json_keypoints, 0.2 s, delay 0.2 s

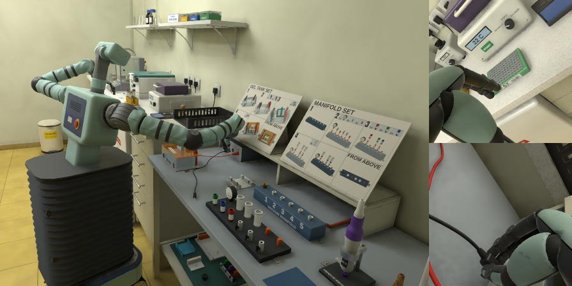R 624 -350 47, 16 -4 -99, 26 97 0, 8, tips 13 27 104, 18 48 105, 4 48 106. L 326 456 246, 0 0 -100, -100 0 0, 81, tips 13 10 103, 18 -89 104, 3 -90 105. Base. Camera -493 -1420 596, 66 69 -32, 73 -68 5
{"right": {"points": [604.5, -344.9, 164.9, 620.3, -363.8, 46.6, 627.4, -336.8, 46.5], "thumb": [12.8, 27.4, 104.1], "index": [17.5, 47.7, 105.3], "middle": [4.0, 48.0, 105.6]}, "left": {"points": [326.0, 455.6, 366.3, 276.0, 455.6, 246.1, 376.6, 455.5, 246.4], "thumb": [12.7, 10.3, 103.3], "index": [17.8, -89.0, 104.3], "middle": [3.4, -89.5, 105.3]}, "base": [0.0, 0.0, 0.000]}

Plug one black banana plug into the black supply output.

{"right": {"points": [605.3, -342.3, 165.1, 623.6, -357.8, 47.0, 628.2, -338.3, 46.9], "thumb": [14.6, 42.4, 99.0], "index": [17.1, 37.7, 101.3], "middle": [4.2, 42.4, 103.1]}, "left": {"points": [326.1, 455.6, 366.3, 276.1, 455.5, 246.1, 376.7, 455.4, 246.4]}, "base": [0.0, 0.1, 0.000]}
